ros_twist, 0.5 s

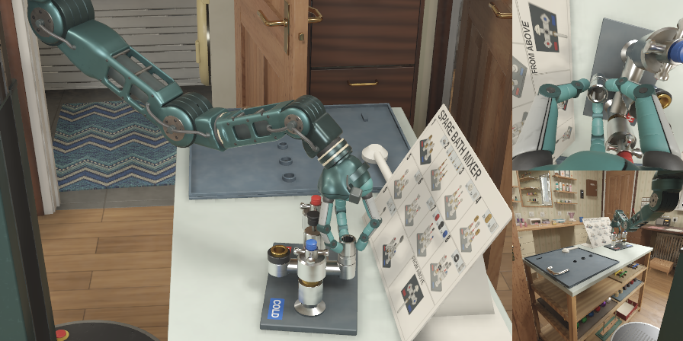R 634 -368 110, 7 -20 -98, -91 39 -14, 30, tips 0 -23 153, 19 11 151, -21 12 152. Base. Camera 467 -1632 956, 0 88 -48, 100 -1 -1

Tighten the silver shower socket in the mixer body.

twist: {linear: {x: -0.001, y: 0.000, z: 0.000}, angular: {x: -0.08, y: 0.23, z: 1.14}}
gripper: {position: 0.033}
thumb: {thumb_x: 0.000, thumb_y: -0.003, thumb_z: 0.000}
index: {index_x: 0.003, index_y: 0.001, index_z: 0.000}
middle: {middle_x: -0.003, middle_y: 0.000, middle_z: 0.000}
cmd_vel: {linear: {x: 0.000, y: 0.000}, angular: {z: 0.000}}
